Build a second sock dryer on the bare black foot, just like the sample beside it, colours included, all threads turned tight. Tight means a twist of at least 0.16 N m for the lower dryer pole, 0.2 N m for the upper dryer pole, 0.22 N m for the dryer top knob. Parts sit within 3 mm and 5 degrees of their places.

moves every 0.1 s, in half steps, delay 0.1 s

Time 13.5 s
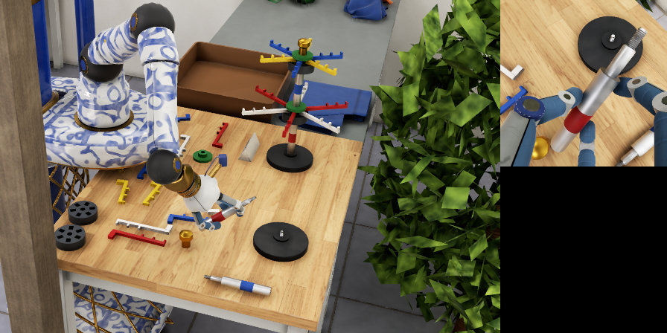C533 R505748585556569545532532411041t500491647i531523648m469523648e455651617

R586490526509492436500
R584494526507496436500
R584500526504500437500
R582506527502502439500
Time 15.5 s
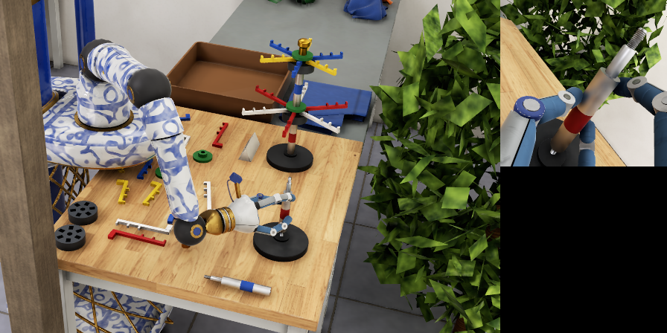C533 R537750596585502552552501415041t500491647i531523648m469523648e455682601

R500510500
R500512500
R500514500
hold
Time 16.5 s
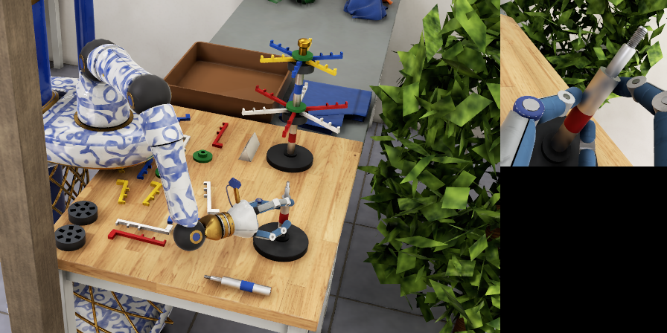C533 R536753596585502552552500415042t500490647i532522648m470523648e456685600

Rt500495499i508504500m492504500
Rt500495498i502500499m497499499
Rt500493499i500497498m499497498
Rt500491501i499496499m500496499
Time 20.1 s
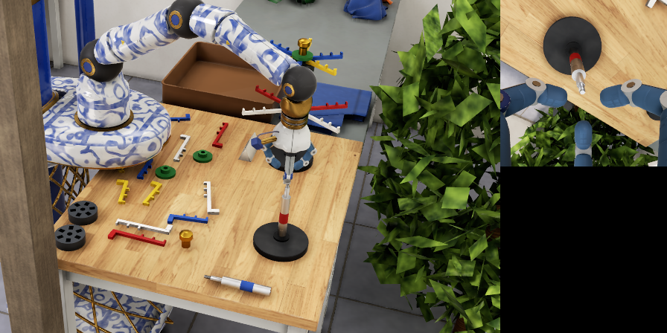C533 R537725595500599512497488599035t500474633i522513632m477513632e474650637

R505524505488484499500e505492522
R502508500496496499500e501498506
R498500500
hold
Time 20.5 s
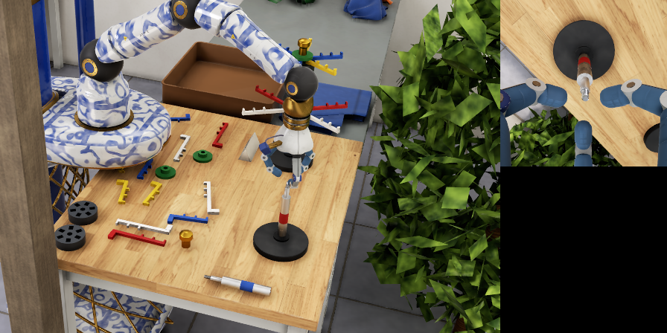C533 R539730595500600500482500598035t500474633i522513632m477513632e475648643

R500502500500494500500
R500512500500460500500
R500522502500426500500
R499536504500420500500
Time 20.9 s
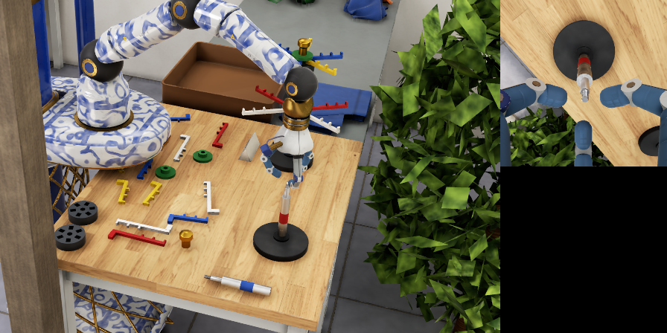C533 R538731596500600500470500595035t500474633i522513632m477513632e475648642

R499550504500434500500
R500556502500462500500e501516478
R500554500e500518475
R500544500e500514482
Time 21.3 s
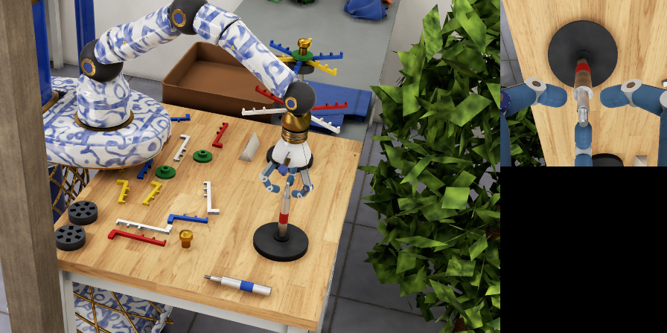C533 R538741596500600500429500571035t500474633i522513632m477513632e474651638

R500528502500500500500e501510488
R500514502
hold
hold
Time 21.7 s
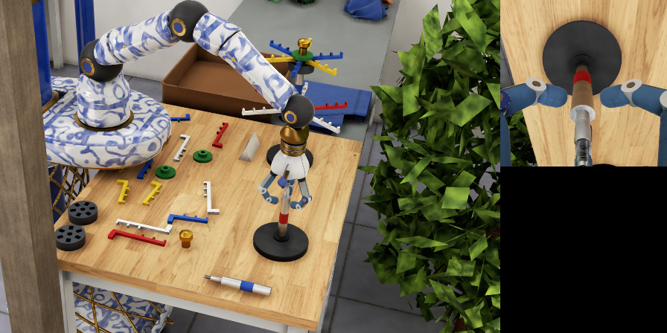C533 R538748596499600500429500570035t500474633i522513632m477513632e475653635

hold
R500500500500502498500t500505500i496498500m504498500
R500500500500504500500
R500498500500506500500t500505500i496498500m504498500
R500498500500510500500t500504500i496497500m504498500
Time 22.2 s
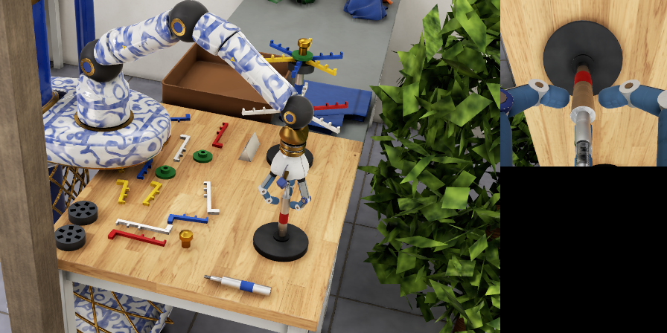C533 R538748596500600500430500572030t500478633i520512632m480512632e475653635

R498500500500518500500i496497500m504498500
R498500500500530500500t500503500i496497500m504498500
R500500500500562500500t500499500i496498500m504498500
R500500500500594500500i496498500m504498500
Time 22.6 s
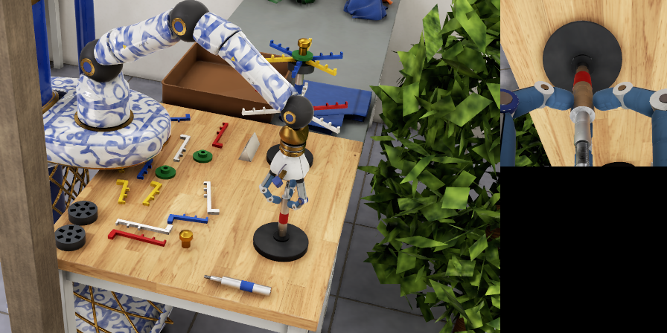C533 R538748596500600500441500581021t500481633i516509632m484509633e475653636

R500502500498608500500t500500499i499500499m501499499
R500502498498612500500t500504498i496498497m504497497
R499500498500612500500t500508496i492496494m508494494
R499500498500612500500t500509495i489494492m510493492
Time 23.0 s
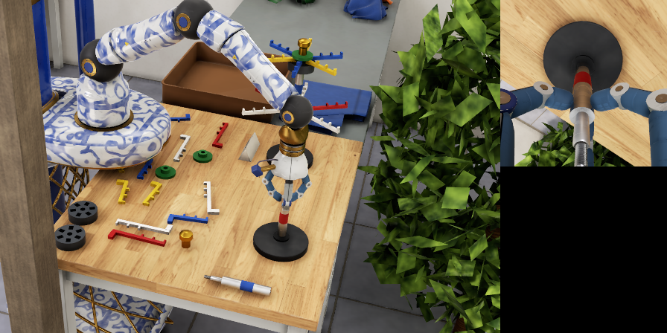C533 R539749596500600500514500599019t500481632i514508632m486510633e477653640

R499500498500612502500t500507496i490495493e518508527
R499498498500612502500m509492493
R499498498500612500500
R497498497498612500500
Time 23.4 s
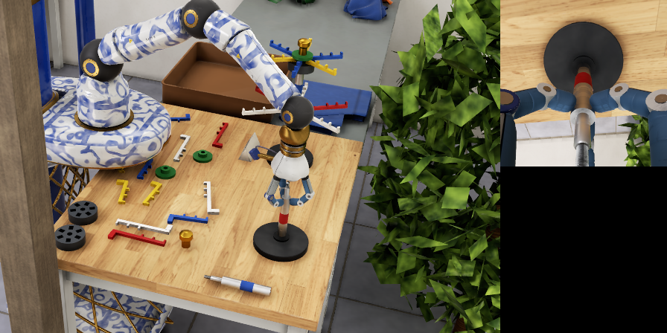C533 R539749596500600500583500555016t500483632i514507632m487510632e481655645

R497498495498612500500
R497498495500612500500
R497498497500612500500
R497498497500614500500e515514522
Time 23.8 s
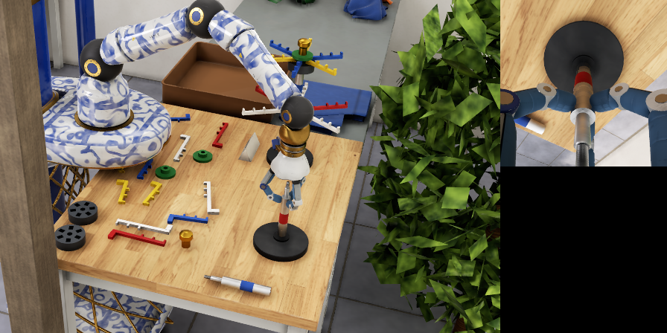C533 R539749596500600500597500474016t500483632i514507632m487510632e484656649

R495498497500614500500
R495498497498612500500
R495498497498612500500
R495498497500612500500
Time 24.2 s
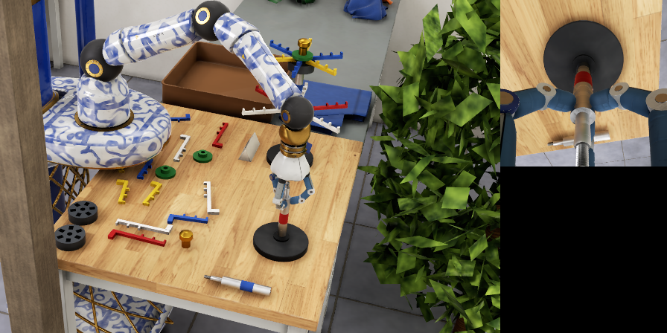C533 R539749596500600500544500410016t500483632i514507632m487510632e487659653

R497498497500612500500
R497496497500612500500i489497493e514518520
R497496497498612500500
R497496497498612500500
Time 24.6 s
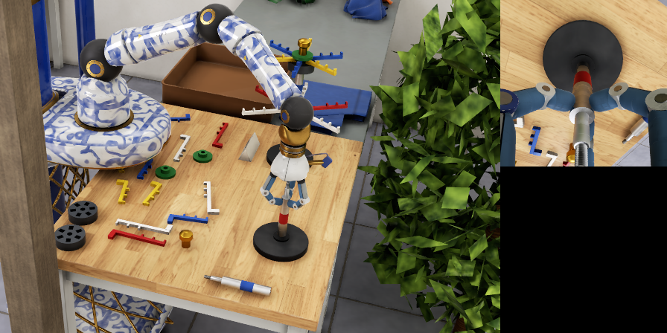C533 R539749596500600500462500408016t500482632i514507632m487509632e490663657

R497496497500612500500
R497496497500612500500
R499496498498612500500
R499496498498612500500e511520515
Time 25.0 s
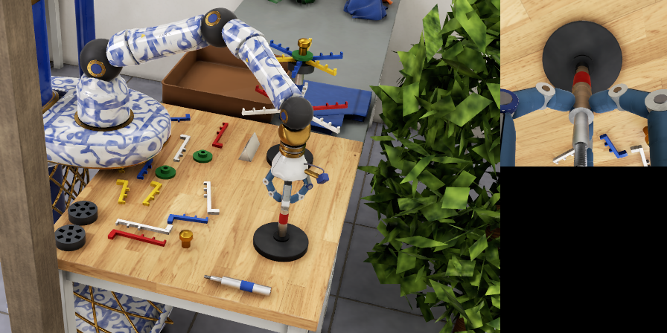C533 R539749596500600500405500467016t500482632i513507631m486509632e492666660

R499496498500612500500
R499496498500610500500i492496494m511494492
R499496496498596500500
R499496496498576500500
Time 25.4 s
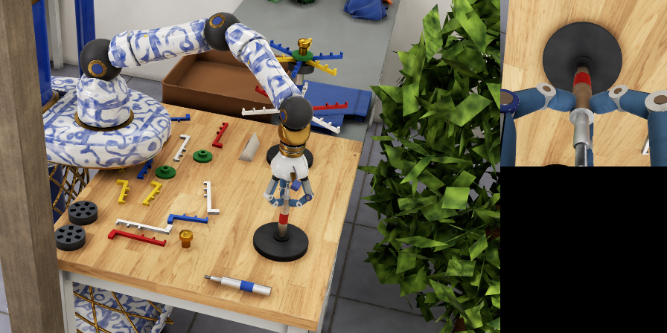C533 R538749597500600500413500549016t500483632i512508631m485510633e494670662

R499496496500544500500
hold
hold
hold
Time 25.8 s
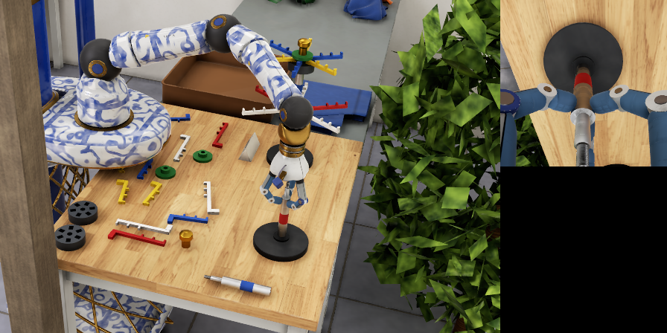C533 R539749597500600500436500577016t500484632i512508632m486511633e494671663

R499496496500496500500t500503498i495497497m506496496
R499494496500490500500t500499500i499500500m501500500
R499494496500478500500i501500500m499500500e500502498
R499496498500462500500t500498500i502500499m499500499
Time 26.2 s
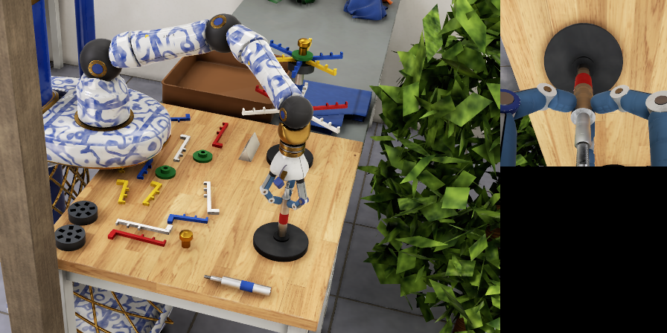C533 R539749596500600500432500573019t500483632i513509633m484512634e494671663

R498500500500430500500t500497500i502501499m500500498
R498500500501400502500t500497500i503501500m499501499
R500500500501388502500t500495500i506503500m497501499
R500500500500388500500i505502501m496501500e492484490
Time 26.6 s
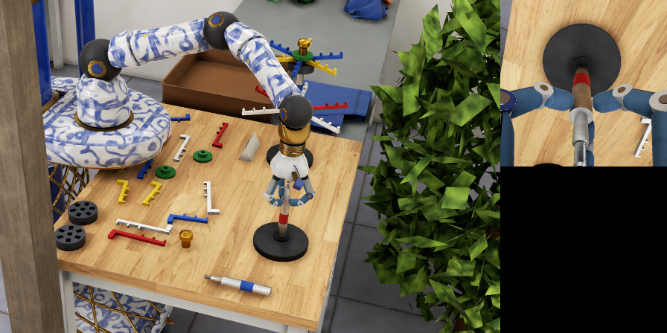C533 R538749596500600500403500523023t500480632i515510632m482513633e493669662

R500500502500388500500m498499500
R498500501500386500500t500499501i502500501m499499500
R500500500502386500500
R500500500501388502500i501500500e491488486
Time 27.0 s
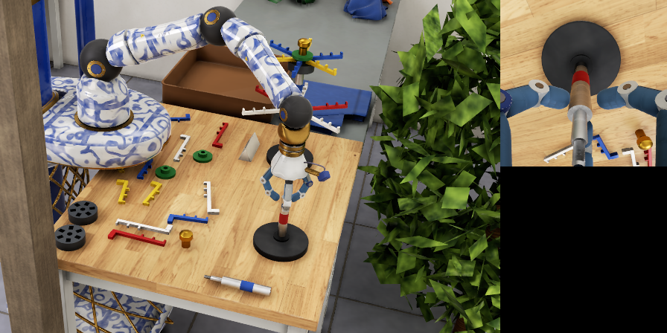C533 R538749596500600500419500442030t500477632i519512633m480512633e491665659

R500498500500388500500
R500500502500386500500
R498500500502386500500e491488486
R500500500502386500500
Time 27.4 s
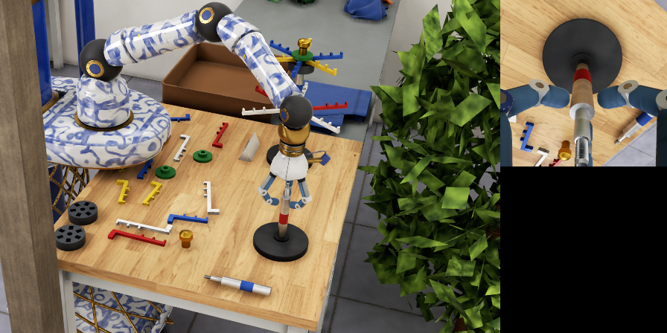C533 R538749596500600500491500400031t500477633i520512633m479512633e489661656

R501500502502388500500
R500498500500388500500
R500500500500388500500
R500500502502388500500
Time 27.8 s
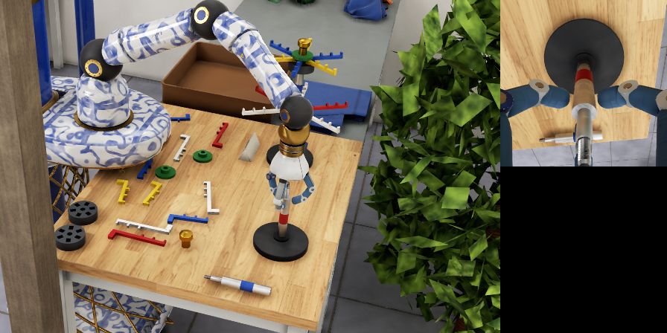C533 R538749596500600500569500428031t500477633i520512633m479512633e486658652

R500500500502386500500e490494483
R500500500500386500500
R500500502500386500500
R500498500500388500500
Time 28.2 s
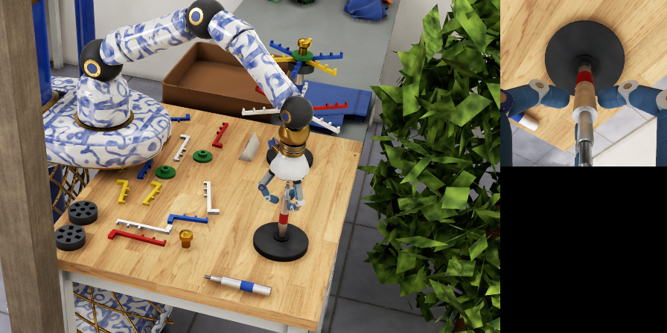C533 R539749596500600500600500506031t500477633i520512633m479512633e483656648

R500500500502388500500
R500500502502388500500
R500500502500388500500
R500500500500386500500e490496483
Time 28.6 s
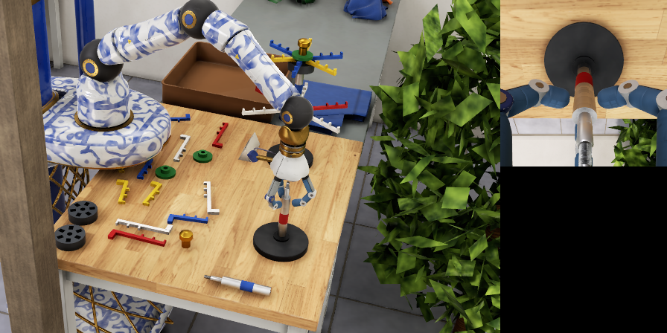C533 R538749596500600500562500579031t500477633i520512633m479512633e480654643

R500500500500386500500
R500500502500386500500
R500498502502386500500
R500498500502390500500
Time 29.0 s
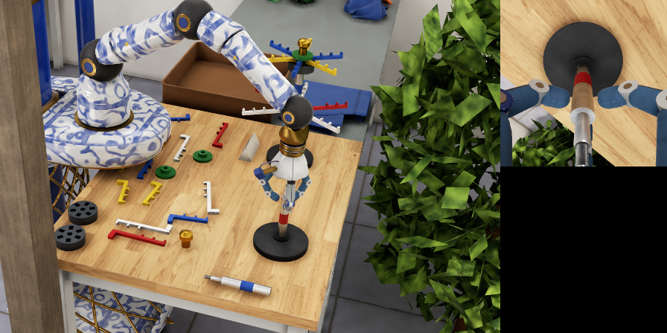C533 R538749596500600500480500598031t500477633i520512633m479512633e477653639

R502500500500404500500
R500500500500424500500
R500500500500456500500
hold
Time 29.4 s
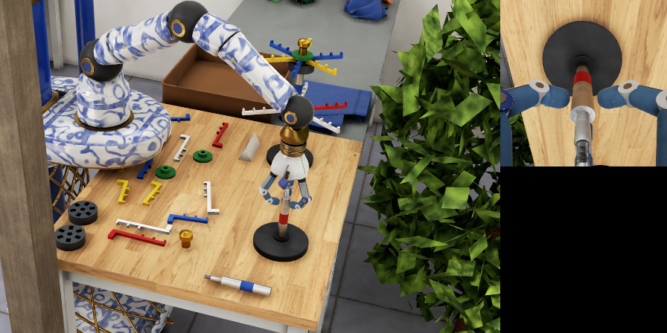C533 R538749596499600500425500566031t500477633i520512633m479512633e474653634

hold
hold
Rt500505500i496498500m505497500
R500498500500504500500e496500493
R500498502500508500500t500505500i496498500e492500490
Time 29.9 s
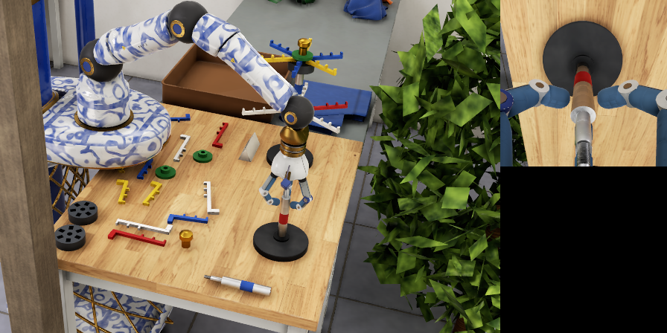C533 R539749596500600500423500564029t500478633i520511633m480512633e474653634

R498500500500510500500t500504500i496497500m505497500
R500500500500516500500t500499500i496497500m505497500
R500500500500530500500i496497500
R498502500500564500500t500501498i498499498m502498498
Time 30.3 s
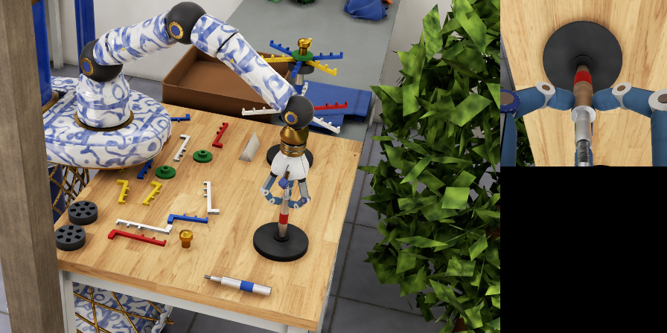C533 R539749596500600500429500570019t500482633i515509633m486509633e473654633

R500502500500596500500t500506497i494498496m506496495
R500502498500610500500t500509495i490496493m509493492
R500502498498614500500t500509495i490495493m510492492
R499500498498614500500
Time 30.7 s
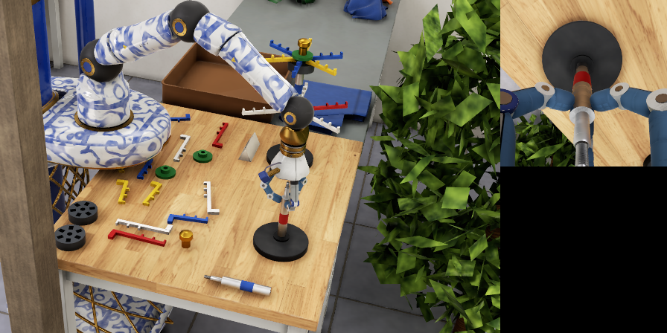C533 R539749596500600500484500599017t500482632i514508632m487509632e475654636

R499500498500614500500t500507496m509492493
R499500498500614500500
R497500497500612502500m509491493
R497500497500614502500
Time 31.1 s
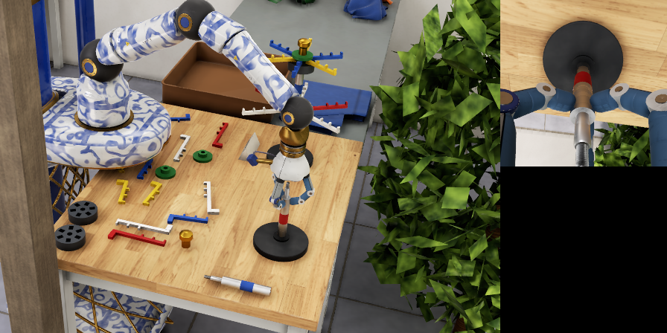C533 R539749596500600500565500576016t500483632i514508632m487509632e478654640

R497500497500614500500e516506526
R497500497498614500500
R497498497498614501500
R495498497500614500500
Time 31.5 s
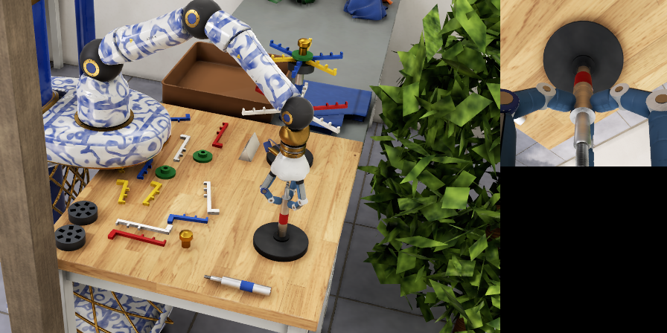C533 R539749596500600500600500500016t500483632i514508632m487509632e482655646

R495500497500614500500
R496498499500614500500
R496498499500612500500m508490492
R496498499500612500500
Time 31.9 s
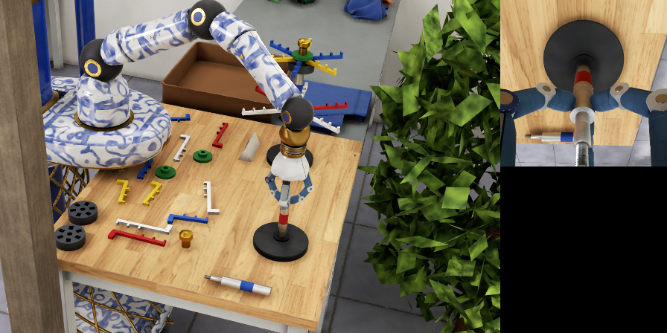C533 R539749596500600500565500424016t500483632i514507632m487509632e485657650

R497498497498614500500e515516524
R497498497498614500500
R496498499500614500500
R496498499500614500500
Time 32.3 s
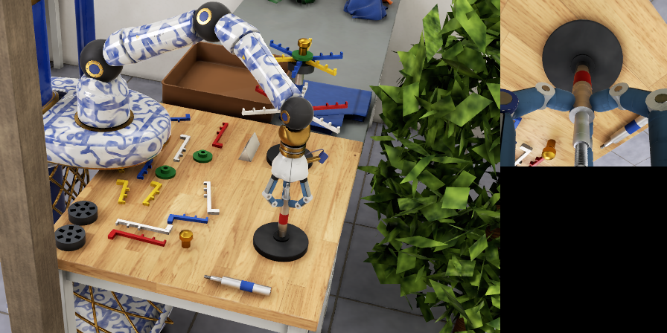C533 R539749596500600500486500401016t500482632i514507632m487508632e488661654

R498498500498614500500
R499498498498614500500
R499498498500614500500
R499496498500612500500e512520517
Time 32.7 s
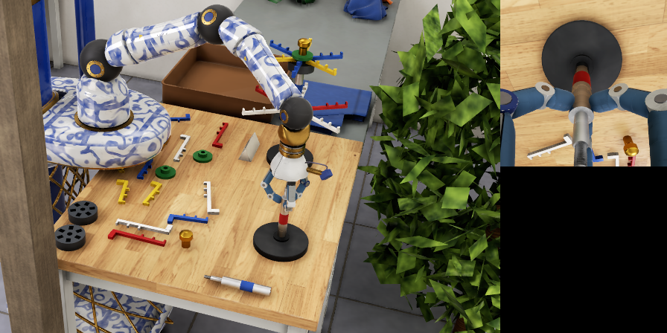C533 R539750596500600500415500447016t500482632i513507632m486507632e490664657

R500496498498612500500
R500498498498614500500
R501496496500612500500e511524513
R501496496500596500500i493495495m510491492
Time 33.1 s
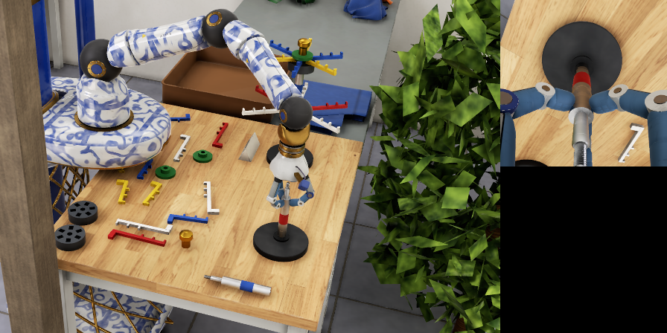C533 R538750597500600500404500529016t500482632i512508632m485508633e492667661

R501496496498576500500
R499496494498544500500
R499496494500516500500
hold
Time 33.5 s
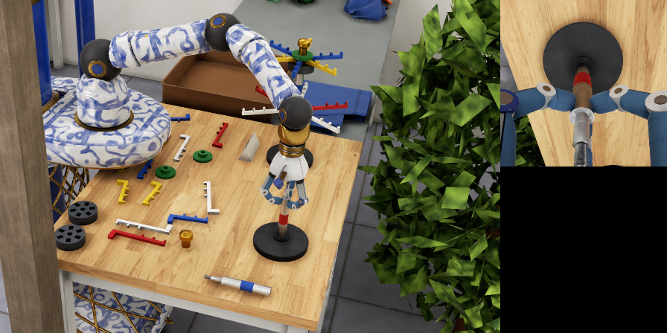C533 R538750597500600500435500576016t500483632i512508632m485508633e494671663

hold
R499496494500494500500t500505497i495495496m508492494
R499494494500488500500t500502499i498498499m503497498
R499494494500478500500t500499500i501500500m500501500
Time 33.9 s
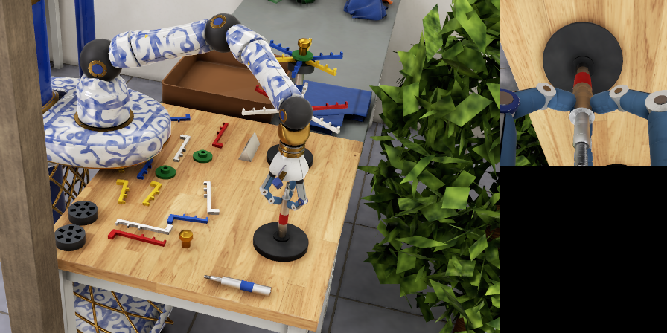C533 R538750597500600500435500576016t500483632i512508632m485508633e494671663

R499496496500462500500t500499500i501500500m499501500
R499498498500430500500t500497500i502501500m500500499e497494495
R499500498500402502500t500497500i502501500m500500499
R500500500500390502500t500495500i506503500m497502499
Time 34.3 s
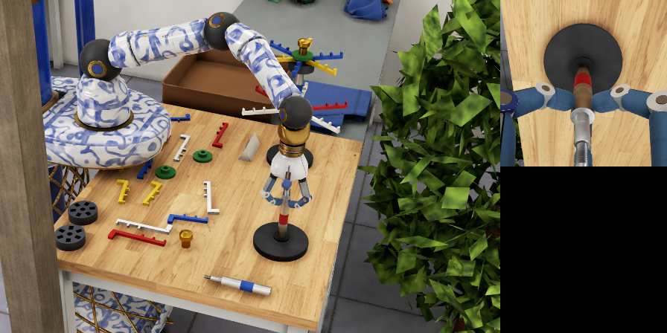C533 R538749596500600500415500552021t500482632i513509632m482510634e493669662

R500500500502386500500m497503498
R500500500502386500500i505502500
R500500500500386500500m499501499e492484490
R500500502500386500500
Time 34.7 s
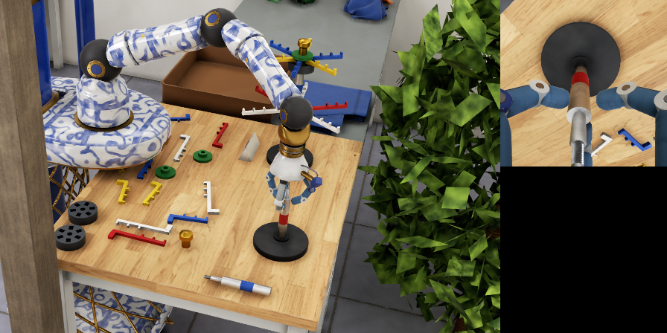C533 R538749596500600500404500471030t500477632i519512632m479512632e491666659

R498500501502386500500
R500498500502388500500
R500500500500388500500
R500500502500386500500e491488488
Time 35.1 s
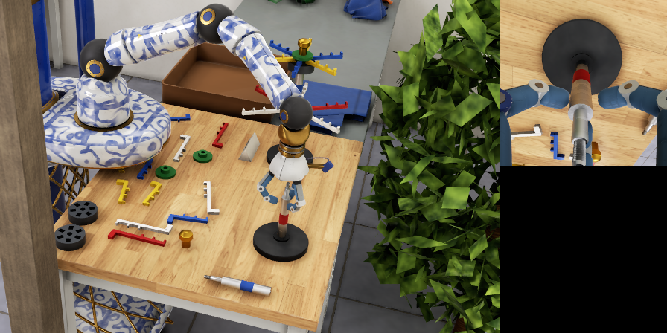C533 R538749596500600500460500409031t500476632i520512633m479512632e489662656

R500500502502386500500
R500500500502388500500
R500500500500388500500
R500498500500386500500
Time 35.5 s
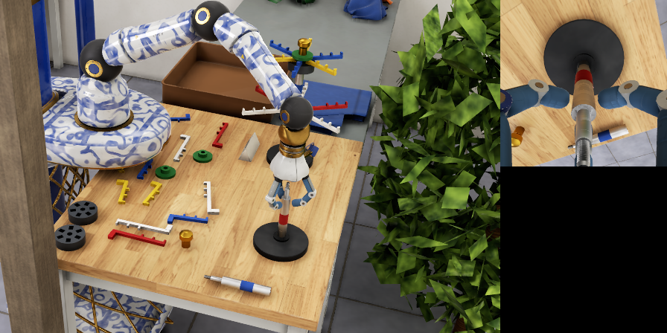C533 R538749596500600500543500410031t500476632i520512633m479512632e486659652

R500498500500386500500
R500500500502386500500e490492483
R500500502502388500500
R500500502500388500500
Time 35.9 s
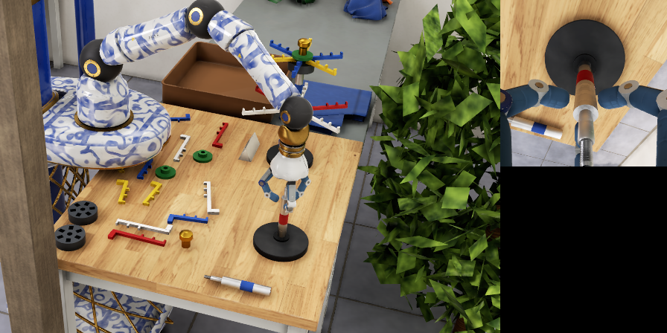C533 R538749596500600500596500474031t500476632i520512633m479512632e483656648

R500500500500386500500
R500500500500386500500
R501500502502388500500
R500500502502388500500
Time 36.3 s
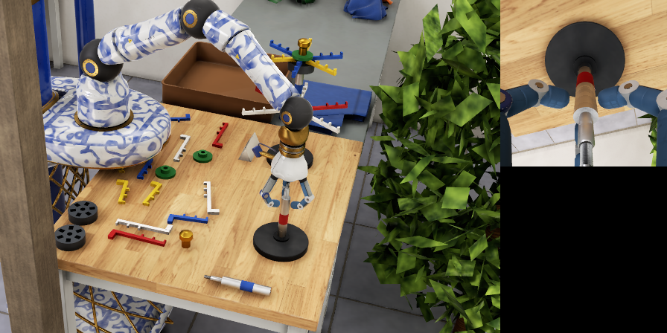C533 R538749596500600500583500556031t500476632i520512633m479512632e480654643

R500500500500388500500e490498483
R500500500500386500500
R500500502500386500500
R500498500500388500500
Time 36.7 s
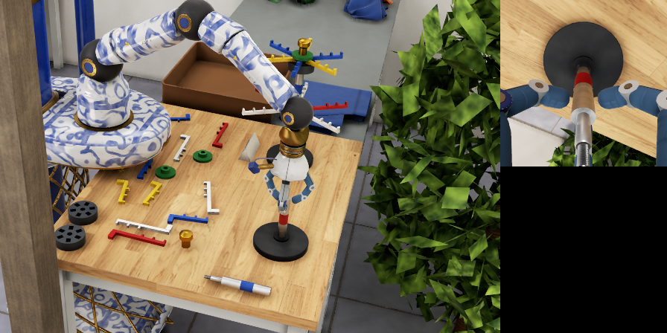C533 R539749596500600500512500599031t500476632i520512633m479512632e477654639

R500498500502390500500
R500500500502404500500
R500500500500424500500
R500500502500456498500
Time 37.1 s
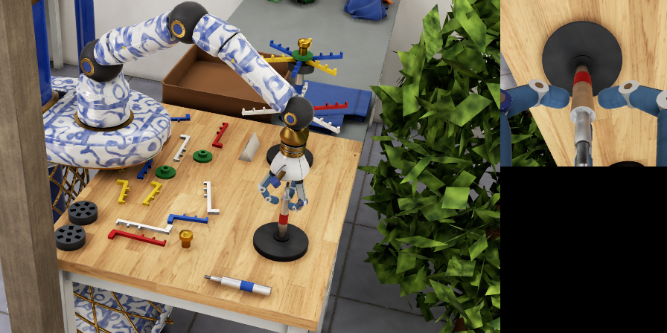C533 R538749596499600500437500578031t500476632i520512633m479512632e474654634

hold
hold
hold
R500498498500502500500t500506500i496497500m504498500
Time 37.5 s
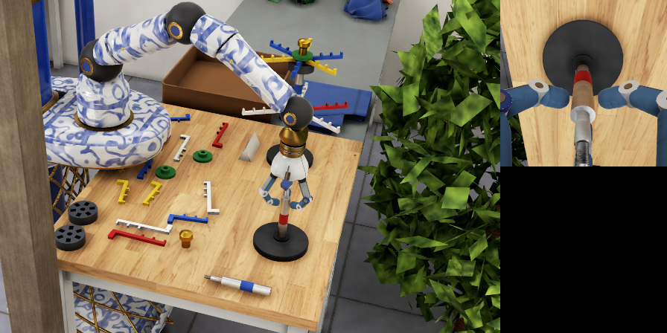C533 R538749596500600500423500564031t500476632i520512633m479512632e473654632

R500498498500504500500
R499500498500508500500i496497500
R499500498500510500500t500503500i496497500m504498500
R500500500500516500500t500498500i496497500m504498500
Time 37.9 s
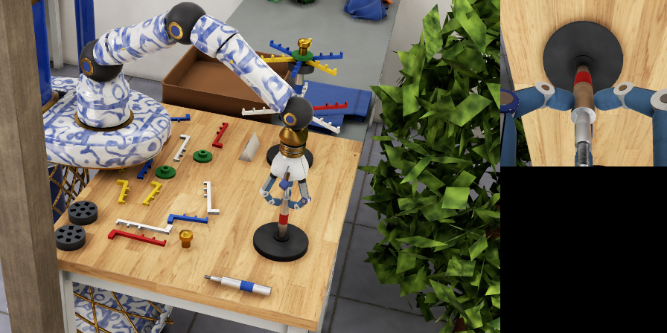C533 R538749596500600500426500567022t500482633i516509633m483510632e473654632

R500500500500530500500i496498500m504498500
R500500500500564502500t500500499i499500500m500499500
R500502500500596502500t500504498i495498496m504497497
R500502498498610500500t500508496i491496493m508494494
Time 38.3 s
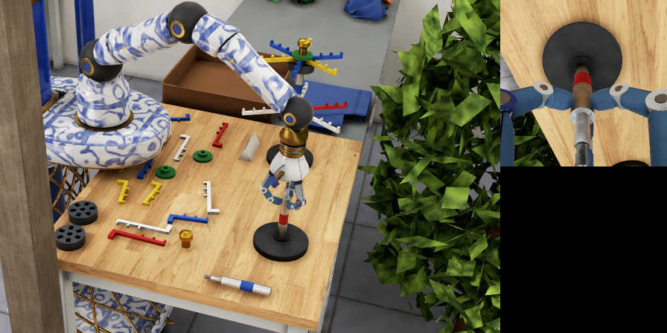C533 R538749596500600500455500589020t500481632i514508633m484510633e474654634

R500502498498614500500t500508496i489495492m510493493
R500500498498614500500
R500498498500614500500
R499498498500614500500
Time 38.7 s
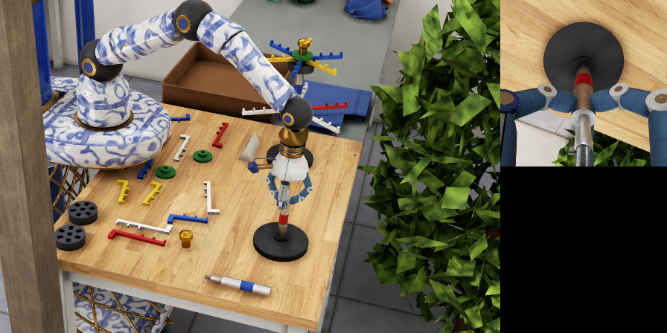C533 R538750596500600500538500593016t500484631i514507632m485510632e477654638

R499500496500614500500e518508527
R499498496500614502500
R499498496498614501500
R499498494498614500500
